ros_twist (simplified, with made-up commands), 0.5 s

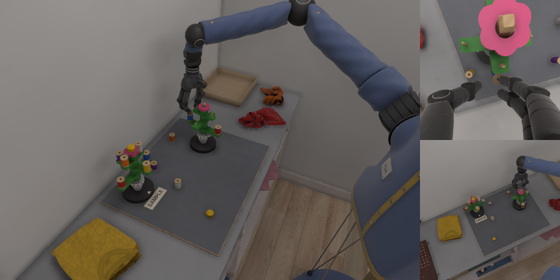R 850 -504 187, 1 4 -100, 58 82 3, 32, tips 0 -28 177, 15 26 178, -15 26 178. Base. Camera 594 651 987, 10 -75 -65, -98 -17 4

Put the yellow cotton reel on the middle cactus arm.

twist: {linear: {x: -0.012, y: -0.096, z: -0.026}, angular: {x: -0.02, y: -0.01, z: 0.66}}
gripper: {position: 0.032}
thumb: {thumb_x: 0.000, thumb_y: 0.000, thumb_z: 0.000}
index: {index_x: 0.000, index_y: 0.000, index_z: 0.000}
middle: {middle_x: 0.000, middle_y: 0.000, middle_z: 0.000}
cmd_vel: {linear: {x: 0.000, y: 0.000}, angular: {z: 0.000}}
